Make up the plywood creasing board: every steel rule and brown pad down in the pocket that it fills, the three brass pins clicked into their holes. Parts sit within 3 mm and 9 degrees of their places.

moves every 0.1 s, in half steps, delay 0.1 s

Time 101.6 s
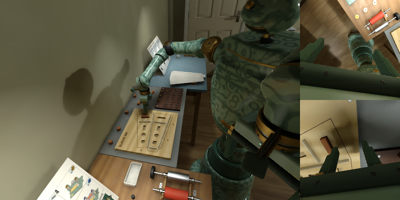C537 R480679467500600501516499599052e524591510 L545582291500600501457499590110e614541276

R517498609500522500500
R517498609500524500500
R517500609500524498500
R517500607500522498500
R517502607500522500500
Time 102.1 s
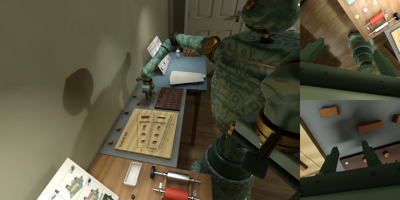C537 R484678495501600500536499593052e536581520 L545582291500600501457499590110e614541276

R517502609500522500500
R515504601502522500500
R514506589502518500500
R510508565500514500500
R508514542500508500500
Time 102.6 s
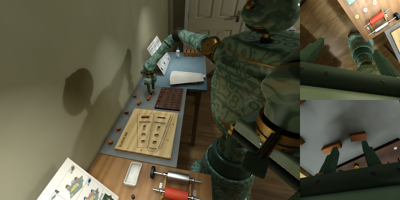C537 R488679521501600501553499585052e541575523 L545582291500600501457499590110e614541276

R504514520500504500500
hold
R500500502
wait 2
R502508500
R502516500
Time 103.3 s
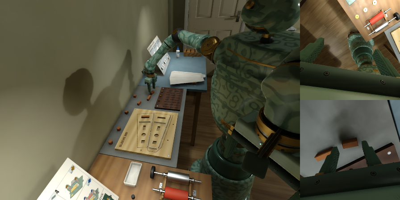C537 R489682525501600500555499583052e541576523 L545582291500600501457499590110e614541276

R502522500
R500520500
R500516500
R502510500
R502504500
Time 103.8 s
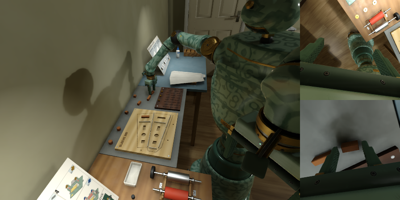C537 R489686525501600500555499583052e539579522 L545582291500600501457499590110e614541276

hold
hold
R500500500500502502460
R500500500500502502460
R500498500500500500460
